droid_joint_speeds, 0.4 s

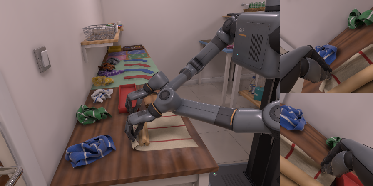R joints 33 24 -51 86 -6 -59 64, 669 -51 851, 28 0 -96, 96 2 28, 0, tips 15 40 124, 24 49 124, 6 50 125, -13 48 121. L joints 32 41 -52 94 2 -56 69, 665 151 853, 27 1 -96, -96 -3 -27, 0, tips 15 -40 125, 24 -52 125, 6 -50 125, -13 -48 121. Torso joints 663. Base. Camera 632 783 1325, -1 -91 -41, -100 5 -8

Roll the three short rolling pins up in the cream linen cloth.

[-0.13, 0.04, -0.01, 0.12, -0.29, 0.07, 0.15, 1.00, 0.000, 0.000, 0.000, 0.000, 0.000, 0.000, 0.000, 0.000, 0.000, 0.000, 0.000, 0.000, -0.15, 0.02, 0.02, 0.10, -0.37, 0.06, 0.17, 1.00, 0.000, 0.000, 0.000, 0.000, 0.000, 0.000, 0.000, 0.000, 0.000, 0.000, 0.000, 0.000, 0.000, 0.000, 0.000, 0.000]
